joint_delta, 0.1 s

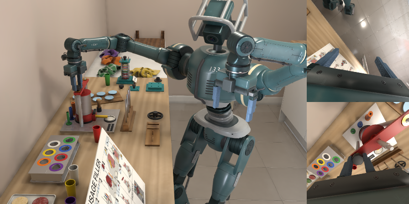R joints 116 65 -108 75 -81 98 80, 483 -475 234, 0 0 -100, -95 -33 0, 31. L joints -21 129 43 92 -52 102 -152, 401 337 389, 0 0 -100, 0 100 0, 110. Torso joints 409. Base. Camera 1158 797 826, -61 -66 -43, -74 68 1

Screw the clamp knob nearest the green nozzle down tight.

R498500502501500499474470 B500500500
